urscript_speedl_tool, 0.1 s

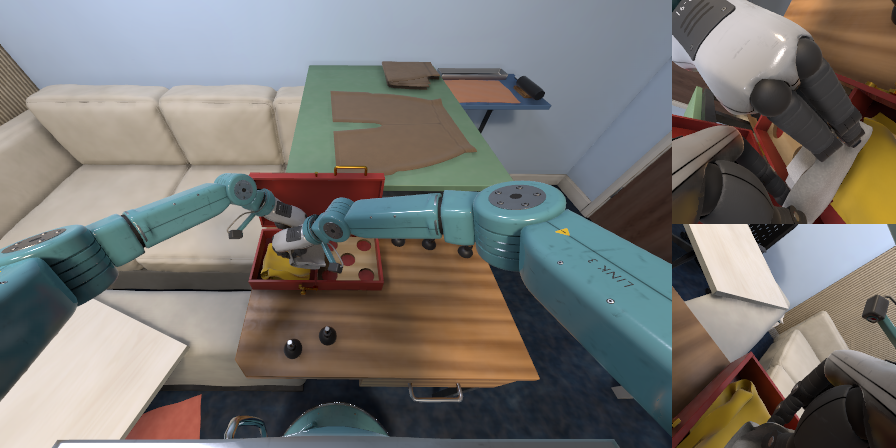R -118 547 356, -11 96 26, -99 -12 1, 0, tips 15 37 124, 19 52 125, 6 45 63. L -118 547 435, -5 95 31, -100 -6 1, 0, tips 14 -37 125, 16 -52 126, 7 -45 63. Base. Head 0 50. Camera 1350, 0 77 64, 100 0 0

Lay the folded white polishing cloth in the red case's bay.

speedl(in_tool([0.030, 0.096, 0.109, -0.02, 0.02, 0.01]), a=5) # right
rq_move(255) # right
set_thumb([0.000, 0.000, 0.000]) # right
set_index([0.000, 0.000, 0.000]) # right
set_middle([0.000, 0.000, 0.000]) # right
speedl(in_tool([0.034, 0.101, 0.103, -0.03, 0.00, 0.02]), a=5) # left
rq_move(255) # left
set_thumb([0.000, 0.000, 0.000]) # left
set_index([0.000, 0.000, 0.000]) # left
set_middle([0.000, 0.000, 0.000]) # left
set_base([0.000, 0.000, 0.00])
set_head([0.00, 0.00])
